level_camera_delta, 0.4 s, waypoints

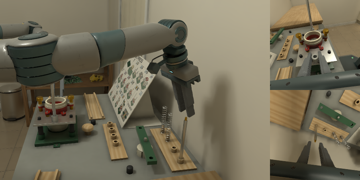R 178 315 687, 31 94 16, -46 0 89, 30. L -330 410 975, 20 56 -81, -97 1 -24, 24. Base. Camera 1326, 1 35 94, 100 -4 0

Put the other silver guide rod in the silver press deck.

R499564499500501500500 L500503500500500500490 B500500500
